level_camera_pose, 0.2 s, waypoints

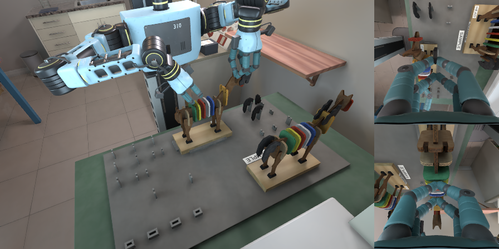R 2 393 559, 48 85 22, -41 0 91, 0, tips 18 -3 129, 19 6 129, -19 4 130, -19 -5 129. L 154 309 563, 0 100 4, 43 4 -90, 0, tips 18 5 130, 19 -10 131, -19 -5 130, -19 4 130. Base. Camera 1419, -5 68 73, 100 7 0
R501598390548585522459500591000t500500500i500500500m500500500r500500500 L539577391500600504543504410000t500500500i500500500m500500500r500500500 B500500500

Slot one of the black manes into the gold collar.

R501600390548585522459500591000t500529480i500459465m500461463r500540464 L526577394499600505544505410000t500470479i500545461m500539464r500461464
